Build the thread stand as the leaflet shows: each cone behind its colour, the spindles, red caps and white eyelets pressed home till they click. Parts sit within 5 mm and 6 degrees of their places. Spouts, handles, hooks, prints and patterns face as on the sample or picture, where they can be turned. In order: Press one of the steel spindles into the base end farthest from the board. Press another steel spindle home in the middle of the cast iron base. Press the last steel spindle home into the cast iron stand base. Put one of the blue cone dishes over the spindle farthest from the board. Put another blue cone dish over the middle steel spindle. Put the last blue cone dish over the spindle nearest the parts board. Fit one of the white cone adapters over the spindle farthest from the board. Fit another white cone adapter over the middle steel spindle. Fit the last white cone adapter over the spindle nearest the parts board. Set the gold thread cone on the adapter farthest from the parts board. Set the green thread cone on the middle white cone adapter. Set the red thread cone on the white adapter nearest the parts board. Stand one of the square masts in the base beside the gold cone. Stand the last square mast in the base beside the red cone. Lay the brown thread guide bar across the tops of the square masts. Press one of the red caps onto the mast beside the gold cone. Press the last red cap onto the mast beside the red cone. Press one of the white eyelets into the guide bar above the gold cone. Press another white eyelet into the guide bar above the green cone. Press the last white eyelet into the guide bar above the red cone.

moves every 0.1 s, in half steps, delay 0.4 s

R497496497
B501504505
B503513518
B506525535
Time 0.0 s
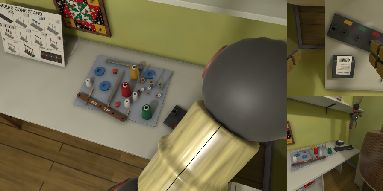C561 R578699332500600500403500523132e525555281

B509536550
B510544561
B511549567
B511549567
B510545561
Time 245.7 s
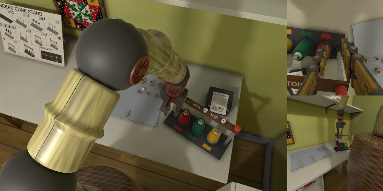C561 R517726356500600499411501545028e484569305

R451540586501490502500
R451540584504490501500
R451540586504490501500
R451540586502490501500
R451542584502490501500
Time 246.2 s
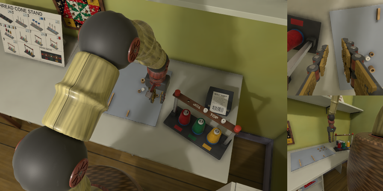C561 R503738379501600499407501537028e479581323

R455546577504490501500
R462550562502490501500
R476544539502492501500
R491534518
R499516504504498501500
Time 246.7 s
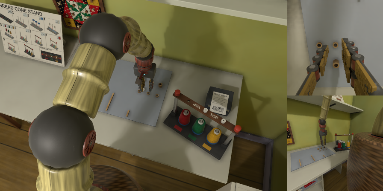C561 R490751402500600499404500528028e473596339

hold
hold
hold
R499498498
hold
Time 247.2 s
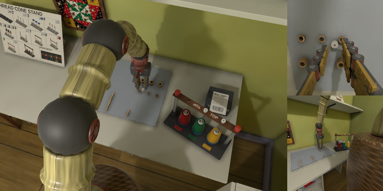C561 R486760409500600499403500523028e471607346

R501498498
hold
hold
R498500499
R498516499
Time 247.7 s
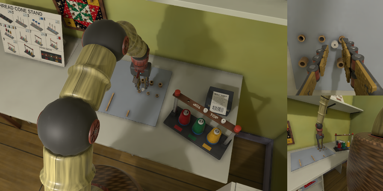C561 R486760409500600500403500523028e471607346

R498532499
R499534498
R499524498
R499510498
hold
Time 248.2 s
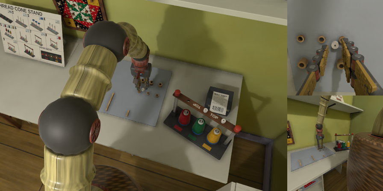C561 R486763410500600500403500523028e471609347

hold
hold
R499496498500500500472
hold
hold
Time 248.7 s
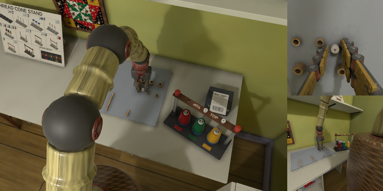C561 R486768410500600500403500523028e471614349

hold
hold
hold
hold
hold
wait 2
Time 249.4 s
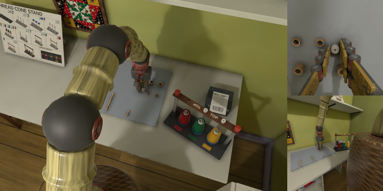C561 R486768410499600500403499523020e471614349

R499494498
R499478498
R500458492
R510440474501504498500
R521432448500508500500
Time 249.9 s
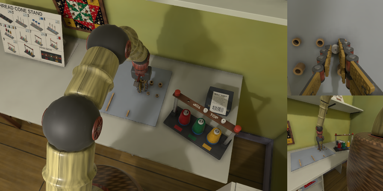C561 R486768410499600500403499523014e471614349

R528430429500510500500
R533434420498510499500
R537438415498510499500
R536438417498510501500
R535440414498510501500
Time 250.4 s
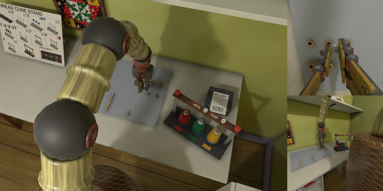C561 R489755403500600501404500527014e472603343

R537438415498512499500
R539436415498512499500
R538436417496512499500
R543436421496512499500
R551432429498512499500
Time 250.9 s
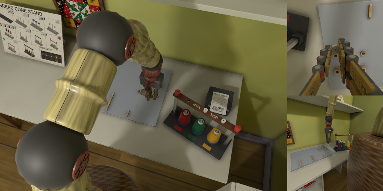C561 R498741383499600501406499534014e477584327

R560428442498514499500
R567428455498514499500
R576430480498514499500
R581434506498514499500
R581448531498514499500
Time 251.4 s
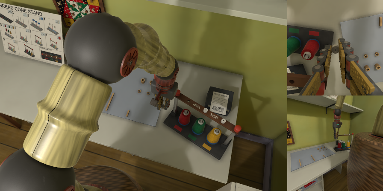C561 R511722360500600501411499546014e479569308

R571468543498512499500
R546498534499510498500
R522520517501508498500
R504518501
hold
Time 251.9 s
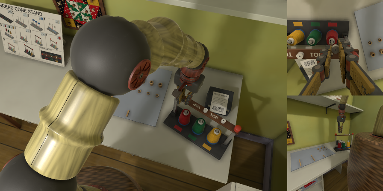C561 R532707360499600500418499557014e484564301

hold
hold
R500508500
R500518500502500499500
R498518499
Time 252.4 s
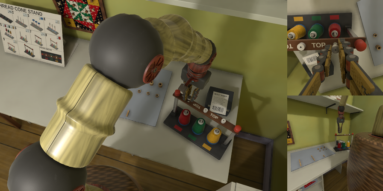C561 R536710364500600500420500561014e489567305

R499510498
R499506498
R499506496
hold
hold
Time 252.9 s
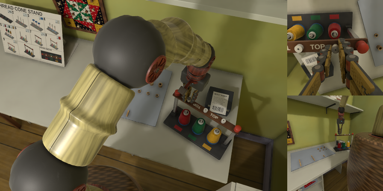C561 R537713364500600501420500561014e490569306

hold
hold
R497496497
hold
R497496497
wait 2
R499502498
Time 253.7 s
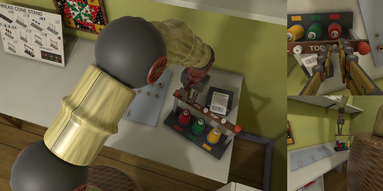C561 R537715364500600501420500561014e490570307

R499508498
R497512497
R497516495
R497522495
R497526497
hold
R495524495
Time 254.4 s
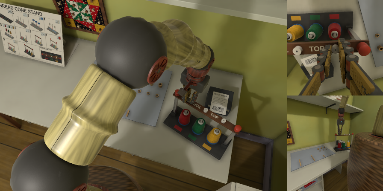C561 R537715364501600501420500561014e490570307

hold
hold
R495510495
R495496495
R497494495
hold
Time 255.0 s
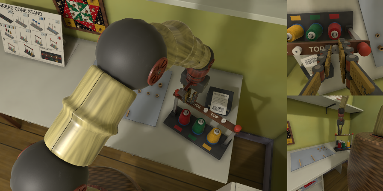C561 R537716365501600501420500561014e491571308

R496492493
hold
hold
hold
R498496499498500499526
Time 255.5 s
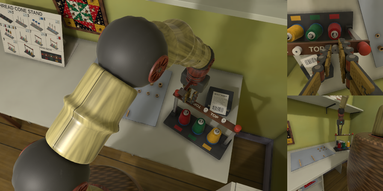C561 R537716365500600501420500561014e491571307

R499498498
R499500498
hold
hold
hold
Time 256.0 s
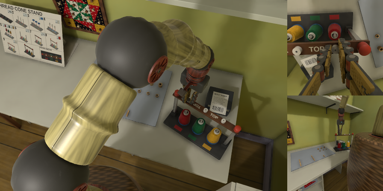C561 R537716364500600501420500561014e490570307

hold
R497498497
R497494497
R497476495
R493454490
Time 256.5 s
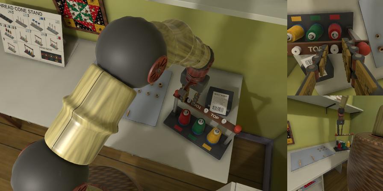C561 R537716364500600500420500561034e490570307

R477436471
R459430447
R449436431
R447446431
R458462444
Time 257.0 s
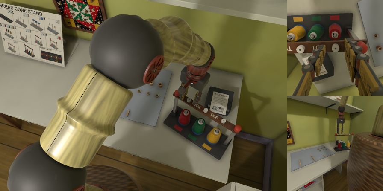C561 R536710363501600500420500560040e489568305

R471474463
R487488482
hold
R499498498
hold
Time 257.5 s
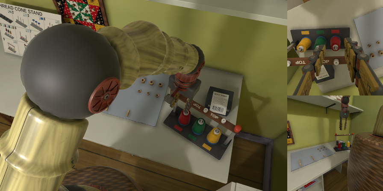C561 R524696347501600501420500560040e476555289

hold
hold
hold
R499496498
hold
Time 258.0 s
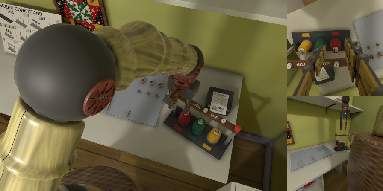C561 R523696346500600500420500560040e474554287

hold
hold
hold
hold
hold
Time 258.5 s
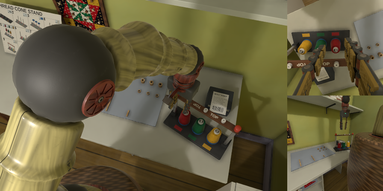C561 R523696346500600500420500560040e474554287

hold
hold
hold
hold
hold
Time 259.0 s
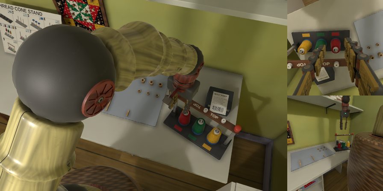C561 R523695346500600500420500561040e474554287

done
